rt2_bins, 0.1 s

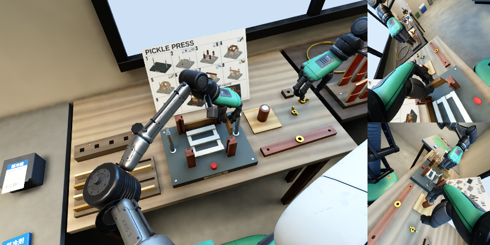R 495 -297 196, 0 0 -100, -4 100 0, 43, tips 15 18 125, 24 76 126, 6 76 126, -10 40 66, -22 39 60. L 485 -9 179, 0 2 -100, -1 100 2, 4, tips 15 -37 124, 24 -56 126, 6 -57 125, -10 -43 56, -22 -42 51. Base. Camera 70 183 796, 59 -6 -81, -24 -97 -10

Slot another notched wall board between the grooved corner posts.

0 128 128 128 128 128 128 141 128 128 128 128 128 128 128 128 128 128 128 128 128 128 128 128 128 128 128 128 128 255 128 128 128 128 128 128 128 128 128 128 128 128 128 128 128 128 128 128
